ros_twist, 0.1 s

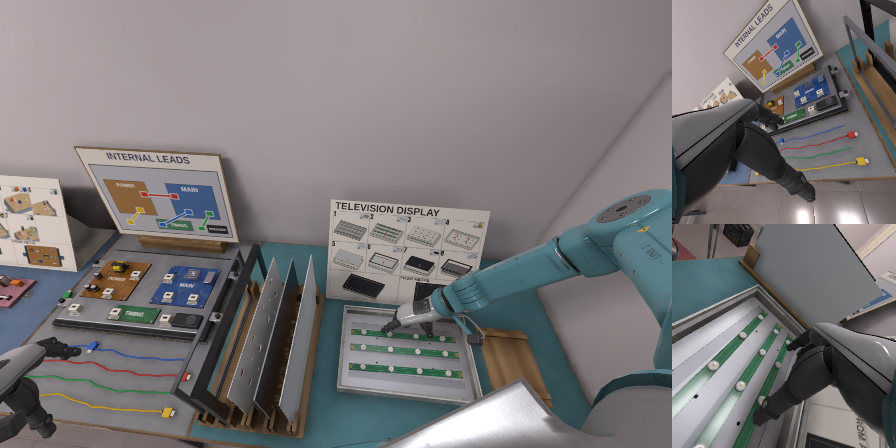R 324 -305 51, 0 0 -100, 45 90 0, 72, tips 15 -12 123, 15 105 124, 6 43 74. L 375 347 246, 0 0 -100, -100 0 0, 96, tips 15 12 123, 21 -106 124, 4 -106 125. Base. Head -20 45. Camera 96 -28 751, 67 -25 -70, -35 -94 0

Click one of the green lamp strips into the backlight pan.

right_twist: {linear: {x: -0.056, y: -0.124, z: -0.045}, angular: {x: -0.03, y: 0.05, z: 0.03}}
right_gripper: {position: 0.072}
right_thumb: {thumb_x: 0.000, thumb_y: 0.000, thumb_z: 0.000}
right_index: {index_x: 0.000, index_y: 0.000, index_z: 0.000}
right_middle: {middle_x: 0.000, middle_y: 0.000, middle_z: 0.000}
left_twist: {linear: {x: 0.000, y: 0.000, z: 0.000}, angular: {x: 0.00, y: 0.00, z: 0.00}}
left_gripper: {position: 0.096}
left_thumb: {thumb_x: 0.000, thumb_y: 0.000, thumb_z: 0.000}
left_index: {index_x: 0.000, index_y: 0.000, index_z: 0.000}
left_middle: {middle_x: 0.000, middle_y: 0.000, middle_z: 0.000}
cmd_vel: {linear: {x: 0.000, y: 0.000}, angular: {z: 0.00}}
head: {pan: 0.00, tilt: 0.00}
